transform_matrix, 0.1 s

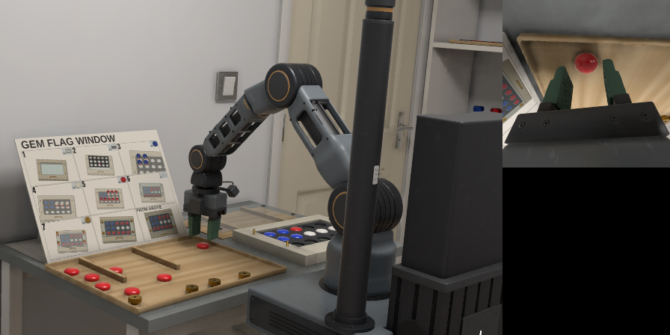R 552 6 44, -1 0 -100, -96 -29 1, 43. Base. Camera -876 1196 561, 72 -67 -18, -67 -74 7
matrix: 0.295 -0.955 -0.005 0.552 -0.956 -0.295 -0.001 0.006 -0.001 0.005 -1.000 0.044; gripper: 0.043
base: 0.000 0.000 0.000

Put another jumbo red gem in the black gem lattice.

matrix: 0.296 -0.955 -0.005 0.552 -0.955 -0.296 0.000 0.006 -0.002 0.005 -1.000 0.041
